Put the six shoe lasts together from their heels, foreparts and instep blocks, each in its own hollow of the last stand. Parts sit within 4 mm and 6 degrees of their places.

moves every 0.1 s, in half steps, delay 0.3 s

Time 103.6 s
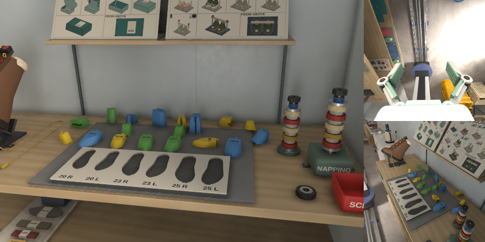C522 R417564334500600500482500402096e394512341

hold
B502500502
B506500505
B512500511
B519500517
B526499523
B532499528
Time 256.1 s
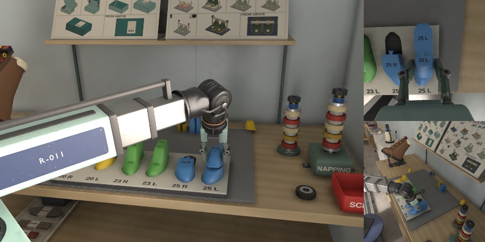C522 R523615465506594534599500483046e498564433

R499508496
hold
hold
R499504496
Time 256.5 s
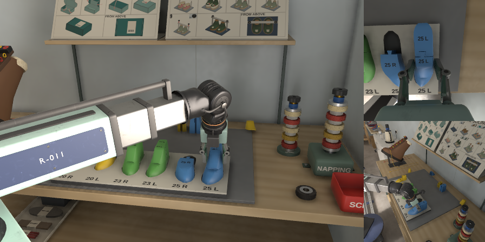C522 R523616465506594533599499483046e498565434

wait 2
R499500498
R500494500499502498500
R501490504500504497500
R502488506503504498500
R502494506
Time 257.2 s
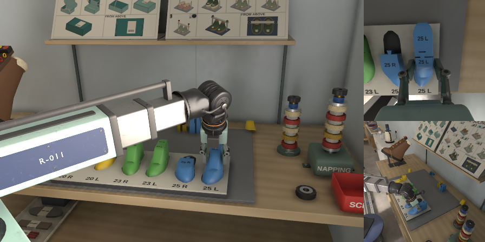C522 R523617465506594533599499483046e498565433

R501504504
R500510503
R500512500
R500510500
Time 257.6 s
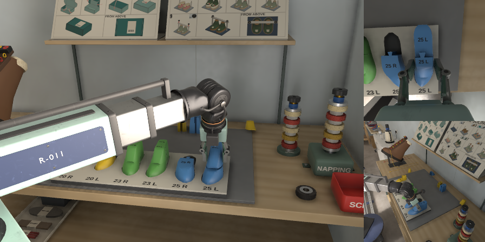C522 R523615466508594533598498481046e497564434

hold
hold
R500504500499500498516
hold
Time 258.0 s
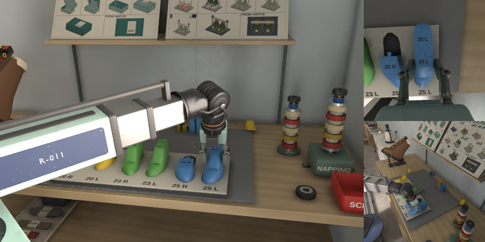C522 R523617466508594534598499481046e497565434

hold
hold
R500506500500500500500
hold
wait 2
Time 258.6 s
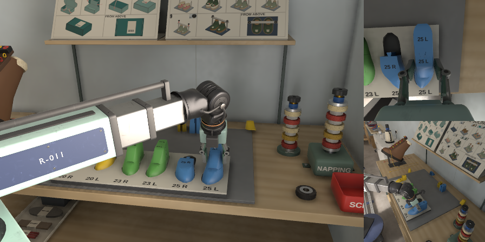C522 R523617466508594533598498481046e497565434

hold
hold
R500486500
R500472500
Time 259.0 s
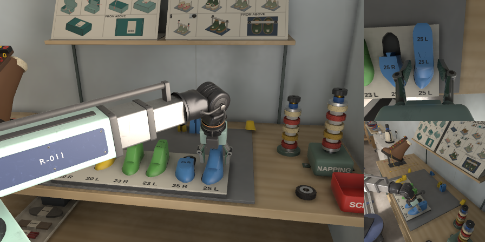C522 R523618466508594533598498481062e497566434

R500458500
R500452503
R497450515500506503500
R491454534498514504500
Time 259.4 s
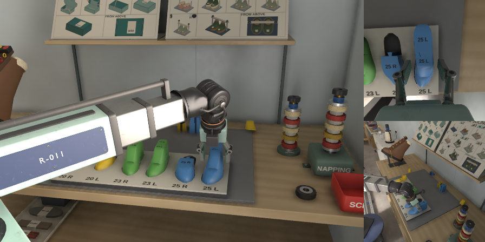C522 R523615466508594533598498481062e497565434

R482464569496528511500
R474478601492540516507
R465490629490550520500
R460498646489558521500
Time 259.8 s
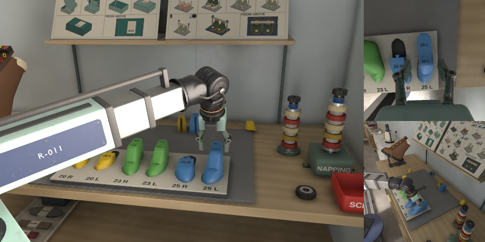C522 R522607469508594532597500477062e497558436

R459506654487562520500
R456512657487564520500
R457518658488564517500
R457520658488566517500
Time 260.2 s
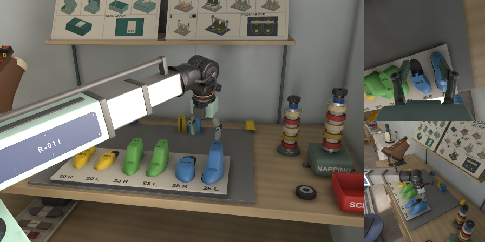C522 R516605489506597525587507451069e495554455

R457522658488566514500
R456522657487566512500
R456520657486566511500
R458518656486566511500
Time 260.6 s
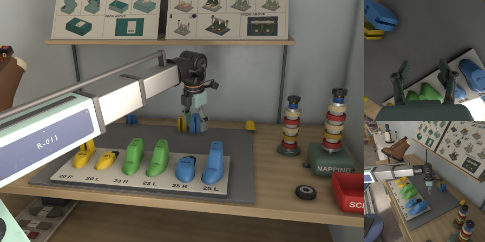C522 R509608515504599516563510423069e492555483

R459514651486562508500
R463512639488558507500
R469508611489546506500
R478506577492534503500
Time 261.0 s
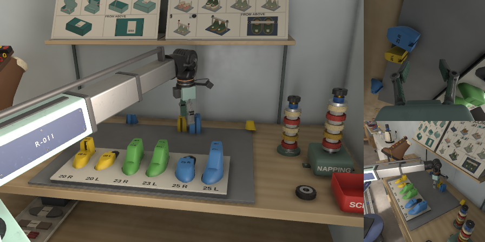C522 R502611540502600507530506405069e488557512

R488502544
hold
R498500507
hold
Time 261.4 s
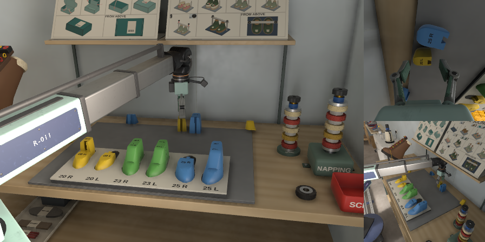C522 R497613557500600500505500400069e485558534

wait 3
R503520498
R504542495500502500500
R504560495
R502562496
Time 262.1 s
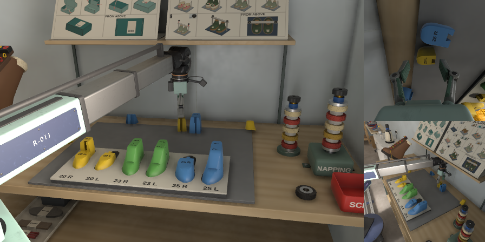C522 R496613559500600500503500400069e485558537

R502552499
R502538499503500500467
R500524500
hold
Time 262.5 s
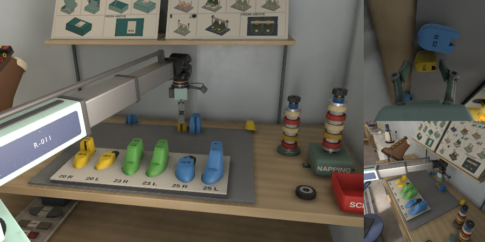C522 R497620558500600500502500400069e485565536

R500506500500500500500
hold
hold
hold
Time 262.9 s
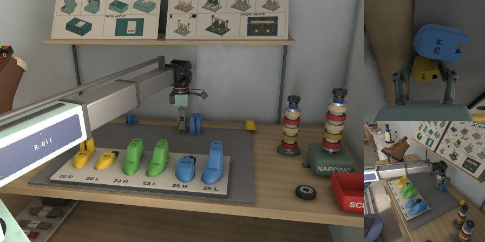C522 R497626558500600501502501400058e485569536

hold
R500496500
R499490498
R490484490
R475480477500498500500
R451482452
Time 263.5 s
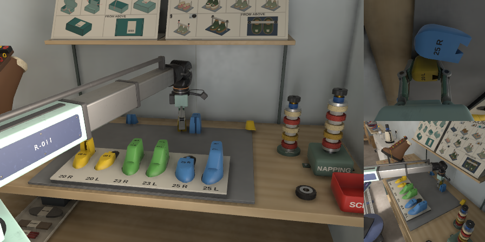C522 R497625558500600501502501400047e485570536

R425486429500496500500
R407490407500494500500
R396496396498494501500
R394500394498494501500
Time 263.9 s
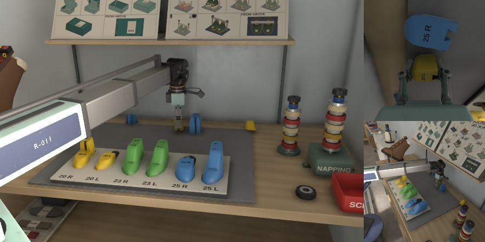C522 R492623554500600501503501400047e482567533

R400506402498494501500
R421510422
R443514445
R467516470
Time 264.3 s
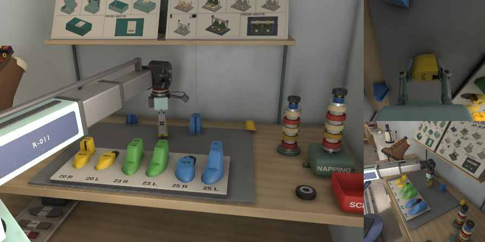C522 R476622537500600501507501400047e467566517

R485516487
R495512494
R499508498
hold
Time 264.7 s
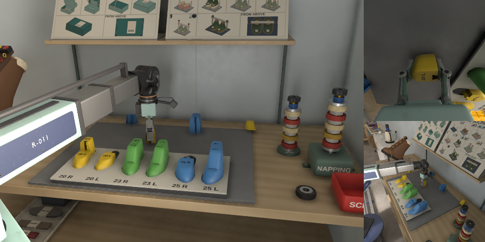C522 R467624528500600500508500400047e457568506

R500502500
hold
hold
R500502500499498498521
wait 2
R500502500500500500500
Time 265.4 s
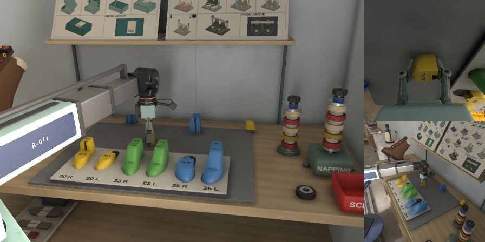C522 R467626528500600500508500400047e457570505

hold
hold
hold
hold
